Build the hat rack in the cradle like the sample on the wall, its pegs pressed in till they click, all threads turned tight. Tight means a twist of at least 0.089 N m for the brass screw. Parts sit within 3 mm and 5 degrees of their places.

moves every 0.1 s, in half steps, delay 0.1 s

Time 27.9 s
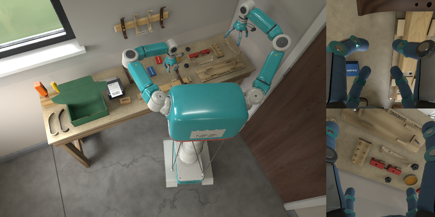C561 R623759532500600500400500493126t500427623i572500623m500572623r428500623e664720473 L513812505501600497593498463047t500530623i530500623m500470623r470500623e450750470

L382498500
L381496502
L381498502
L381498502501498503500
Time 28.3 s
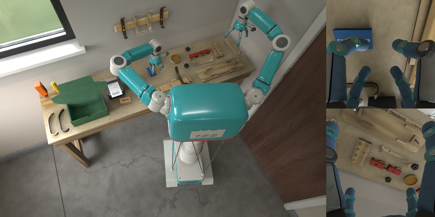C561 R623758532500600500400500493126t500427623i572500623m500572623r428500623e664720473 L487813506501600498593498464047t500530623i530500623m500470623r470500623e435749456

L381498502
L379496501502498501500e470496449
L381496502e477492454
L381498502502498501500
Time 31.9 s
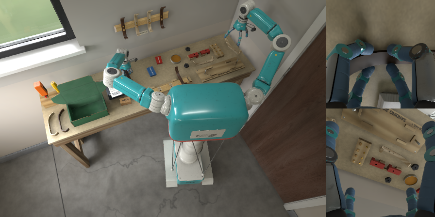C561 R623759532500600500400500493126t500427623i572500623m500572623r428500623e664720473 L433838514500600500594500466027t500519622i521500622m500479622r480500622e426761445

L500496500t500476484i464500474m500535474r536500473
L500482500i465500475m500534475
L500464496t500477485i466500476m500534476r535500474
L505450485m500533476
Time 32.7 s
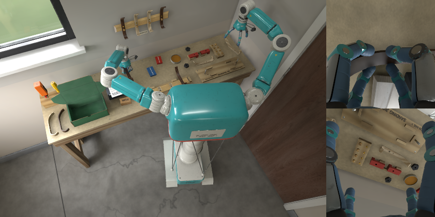C561 R623758531500600500400500493126t500427623i572500623m500572623r428500623e664720473 L435825510500600500594500466025t500519621i520500622m500480621r480500622e424754440

L539438461
L563462443500502500500
L578484428500504500500
L585496422
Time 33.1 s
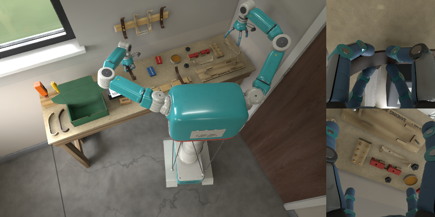C561 R623759532500600500400500493126t500427623i572500623m500572623r428500623e664720473 L443812502500600500594500466025t500519621i520500622m500480621r480500622e422748433

L586498425499502497500
L581500427499504497500m499532478
L571506433498504499500
L553518451495502498500
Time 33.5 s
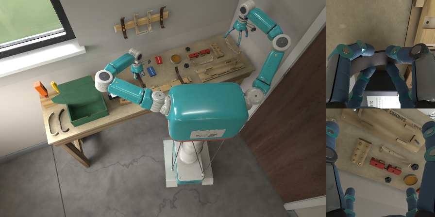C561 R623759532500600500400500493126t500427623i572500623m500572623r428500623e664720473 L461812486500600500593500463025t500519621i520500622m500480621r480500622e421746427

L532526473493500497500
L514518489
hold
hold
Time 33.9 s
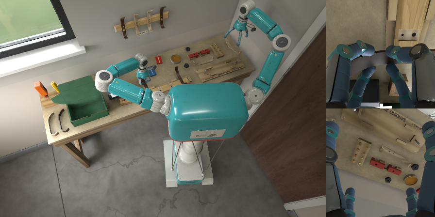C561 R623759532500600500400500493126t500427623i572500623m500572623r428500623e664720473 L469816479501600497593498463025t500519621i520500622m500480621r480500622e421747428

hold
L506526496498500499500
L513552495e504512521
L511560494e505518524
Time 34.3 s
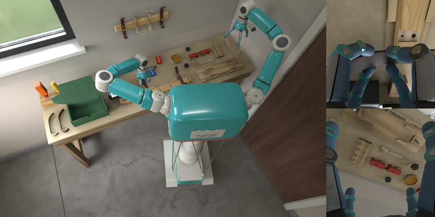C561 R623759531500600500400500493126t500427623i572500623m500572623r428500623e664720473 L470821478502600496593497463025t500519621i520500622m500480621r480500622e421748430

L505552498500500500500
L502540496
L499526497i467501478m499532479r534501475
Li467501478m499532479r534501475
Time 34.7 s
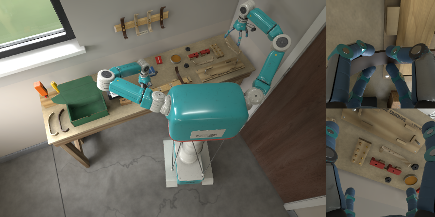C561 R623758532500600500400500493126t500427623i572500623m500572623r428500623e664720473 L471831478502600495593497463025t500519621i520500622m500480621r480500622e421752433

L501502498i467501478m499532479r534501475
Li467501478m499532479r534501475
Li468501478m499532479r534501475
R501498498t500504500i496500500m500496500r504500500 Lt500483490i474501485m499525485r527501483
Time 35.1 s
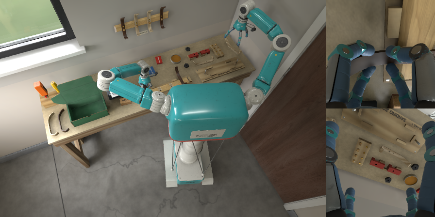C561 R623759531500600500400500493126t500427623i572500623m500572623r428500623e664720473 L471832478502600495593497463025t500519621i520500622m500480621r480500622e421752433

R503506493500492500500t500512500i488500500m500488500r512500500 Lt500494497i490500496m500510496r510500495
R508516486500482500500t500512500 L501496498t500501500i501500500m500499500r499500500
R509522484500476500500t500510499i490500499m500490499r510500499 Lt500502500i502500500m500498500r498500500
R510524483500474500500t500506500i490500500m500490500r510500500 Lt500504500i502500499m500498499r496500500
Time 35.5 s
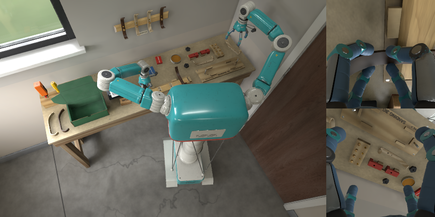C561 R624761530500600500401500487111t500438624i562500624m500562624r438500624e666720473 L471832478502600495593497463027t500519621i522500622m500478622r479500622e421752433

R510526483500474500500t500505500i489500500m500489500r511500500 L498496499t500505500i503500499m500497499r495500500
R511528481500472500500t500505500i488500500m500488500r512500500 Lt500513501i510500500m500489500r488500501
R511528481500472500500t500506500i489500500m500489500r511500500 Lt500511502i512500501m500488501
R511528481500472500500t500507500i488500500m500488500r512500500 L501496498i508500501m500492501
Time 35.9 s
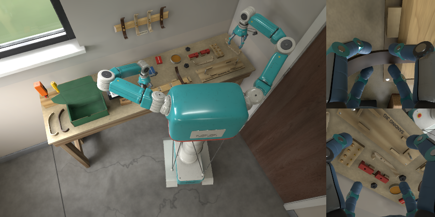C561 R626767527500600500406500467091t500446623i550500623m500550623r450500623e671723471 L471832478502600495593497463039t500526621i527500622m500473622r474500622e421752433

R511530481500470500500t500508500i488500500m500488500r512500500 L501490498t500503501
R511530481500470500500t500509500i488500500m500488500r512500500 L501480498m500499501
R512530479500470500500t500508500i489500500m500489500r511500500 L500456500t500501500
R512528479500470500500t500512500i494500500m500494500r506500500 L500432500t500501500r499500500
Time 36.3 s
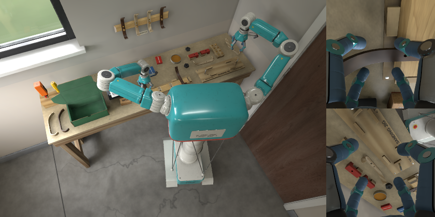C561 R628774523500600500415500447068t500455623i536500623m500536623r464500623e676726469 L471830478502600495593497463055t500534623i534500623m500466623r466500623e421752433

R512530479500470500500t500512500i496500500m500496500r504500500 L500412500
R512530479500468500500t500503499i497500499m500497499r503500499 L499400497
R512532479500468500500t500510497i483500494m500482494r517500494 L499396497
R512532479500468500500t500504500i499500500m500499500r501500500 L502396496
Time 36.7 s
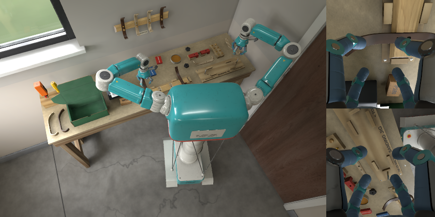C561 R631781519500600500430500429049t500467623i529500623m500529623r471500623e681729467 L471813478502600496593497463056t500534623i534500623m500465623r466500623e421745428

R512532479500468500500t500509498i489500496m500490496r511500496 L513402482502500501500
R513530482500470500500t500500501i507500502m500508502r493500502 L523414464504500502500
R511530481500470500500 L528444451505498502500
R511526481500472500500 L528476451505498502500
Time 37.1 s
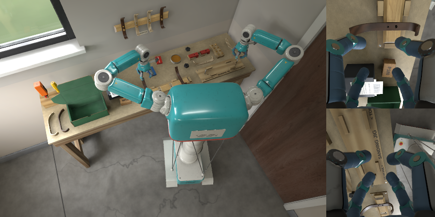C561 R633789515500600500449500414034t500474622i521500621m500521621r479500621e685732465 L473792474501600497593498463056t500534623i535500623m500465623r466500623e422740424

R506516487500484500500 L518494469
R502502496500494500500 L507498490
R500498500
hold
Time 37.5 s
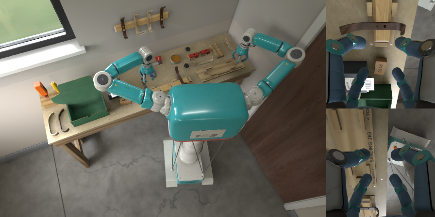C561 R635793512500600500461500408043t500472623i528500623m500528623r472500623e687734463 L477789468500600500593500464056t500534623i535500623m500465623r466500623e422738421

hold
hold
R501496498
R501494498
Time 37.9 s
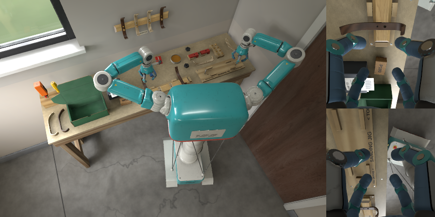C561 R635793512500600500461500408044t500472623i528500623m500529623r472500623e687734463 L477789468500600499593500464056t500534623i535500623m500465623r466500623e422738421

hold
hold
hold
B500500502
B500500509
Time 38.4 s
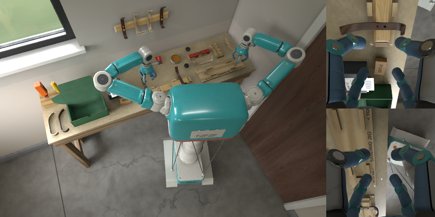C561 R635792512500600500461500408044t500472623i528500623m500529623r472500623e687734463 L477789468500600499593500464056t500534623i535500623m500465623r466500623e422738421

B500500521
B500500533
R497498497 B500501543
L499498497 B500503551
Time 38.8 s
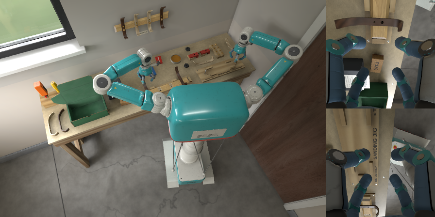C561 R629792516500600500466500406044t500472623i528500623m500529623r472500623e685734470 L475789463500600499595500469056t500534623i535500623m500465623r466500623e421738414

L498498499 B500504560
R499496502 B500505566
B500507571
R498498499 B500509575
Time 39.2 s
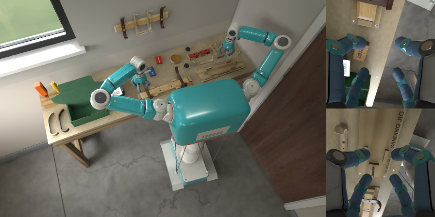C561 R610792526500600500482500402044t500472623i528500623m500529623r472500623e673734490 L467789447500600500599500485056t500534623i535500623m500465623r466500623e423738390

L498498499 B500511577
R500498500 B500513576
B500516575
R500498500 B500518572
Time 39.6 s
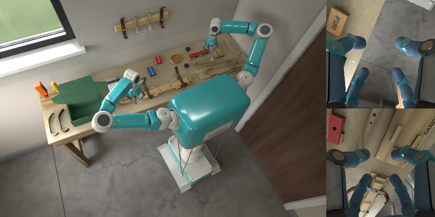C561 R581792534500600500506500400044t500472623i528500623m500529623r472500623e650734514 L460789424500600500600500509056t500534623i535500623m500465623r466500623e431738358

B499521570
B500523567
B501525564
B502527555
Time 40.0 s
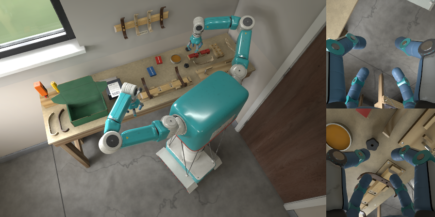C561 R555792536500600500526500403044t500472623i528500623m500529623r472500623e627734530 L459789403500600500596500529056t500534623i535500623m500465623r466500623e444738332

B503528546
B504530537
R500498500 L497498501 B505531521
R502498501 B504532508
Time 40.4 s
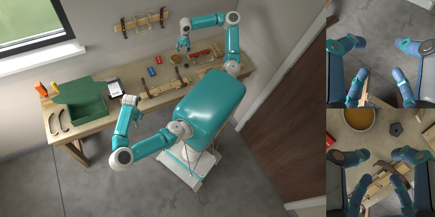C561 R534792533500600500541500409044t500472623i528500623m500529623r472500623e605734540 L461789387500600500590500544056t500534623i535500623m500465623r466500623e459738314

R504498500 L502498501
hold
hold
L500498500
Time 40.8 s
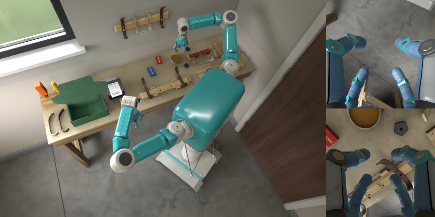C561 R534792533500600500542500409044t500472623i528500623m500529623r472500623e606734540 L461789387500600500590500544056t500534623i535500623m500465623r466500623e458738314

L499498502
hold
hold
hold
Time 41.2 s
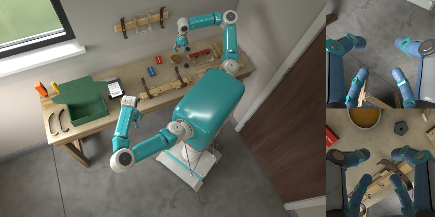C561 R534792534500600500542500409044t500472623i528500623m500529623r472500623e606734540 L461789387500600500590500544056t500534623i535500623m500465623r466500623e458738315

hold
R527502514500494500500 B500500500
R555508529500486500500
R585512540500478500500
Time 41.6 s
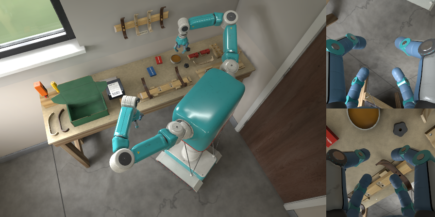C561 R536793535501600500543500410044t500472623i528500623m500529623r472500623e608735539 L460789387501600500590500544056t500534623i535500623m500465623r466500623e458738315

R601514554500476500500
R607518559500474500500 L498498504
R610516558500472500500
R611516556500472500500
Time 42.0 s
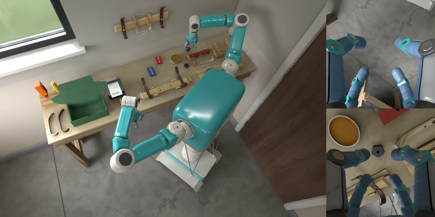C561 R556797546500600500558500419044t500472623i528500623m500529623r472500623e628738537 L461789387501600500590500544056t500534623i535500623m500465623r466500623e458738315

R606516556500472500500 L502498496
R605518558500472500500
R607518559500472500500 L501498498
R610516558501472498500
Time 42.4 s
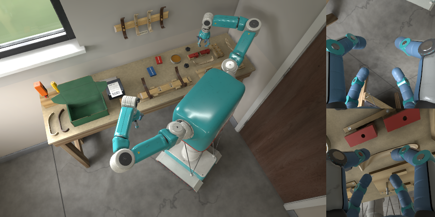C561 R579801558500600500574500432044t500472623i528500623m500529623r472500623e645741529 L461789387500600500590500544056t500534623i535500623m500465623r466500623e458738315

R610516558501470498500
R607518559500472500500e534508473
R607518559500472500500
R605516558502470501500
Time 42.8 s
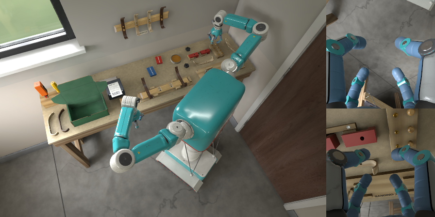C561 R603805571500600499586500449044t500472623i528500623m500529623r472500623e655742522 L461789387500600500590500544056t500534623i535500623m500465623r466500623e458738315

R608518557501472498500
R605516558501472498500
R604520557500470500500
R588528548500474500500
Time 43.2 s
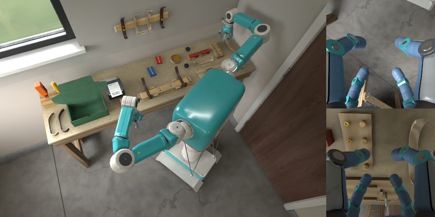C561 R626809584500600500595500468044t500472623i528500623m500529623r472500623e657742520 L461789387500600500590500544056t500534623i535500623m500465623r466500623e458738315

R571538536501480498500
R543546521
R519546511502496501500
R507528503
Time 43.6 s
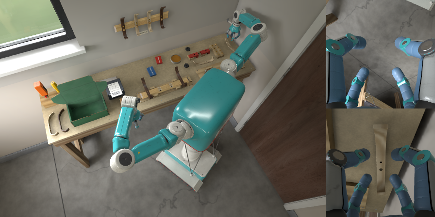C561 R642818592500600499598500482044t500472623i528500623m500529623r472500623e654743524 L461789387500600500590500544056t500534623i535500623m500465623r466500623e458738315

hold
hold
hold
R500498500
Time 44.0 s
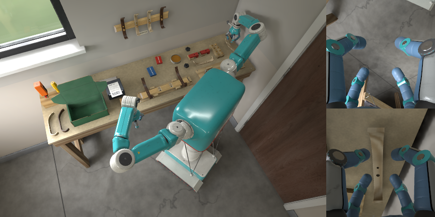C561 R643822592500600500598500482044t500472623i528500623m500529623r472500623e653744525 L461789387500600500590500544056t500534623i535500623m500465623r466500623e458738315

hold
R501510494
R502532486498500499500
R503550484
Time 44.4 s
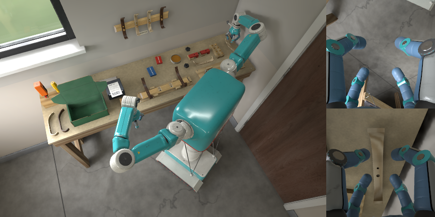C561 R643823592500600500598500482044t500472623i528500623m500529623r472500623e653744525 L461789387500600500590500544056t500534623i535500623m500465623r466500623e458738315

R501558487
R499552493
R502538496
R503522499
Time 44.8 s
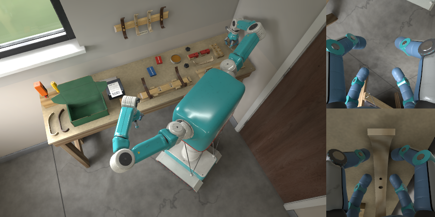C561 R643834589500600499598500482044t500472623i528500623m500529623r472500623e651746527 L461789387500600500590500544056t500534623i535500623m500465623r466500623e458738315

R502508501
R500504500i501500501
Rt500499501r499500501
Rm500500501
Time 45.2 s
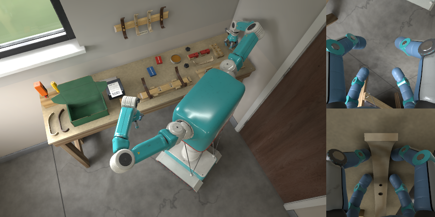C561 R643837589500600500598500482043t500472623i528500623m500529623r472500623e650746528 L461789387500600500590500544056t500534623i535500623m500465623r466500623e458738315

Rt500504501i496500501m500496501r504500501
hold
Rt500506500i495500500m500494500r505500500
Rt500506500i495500500m500494500r506500500
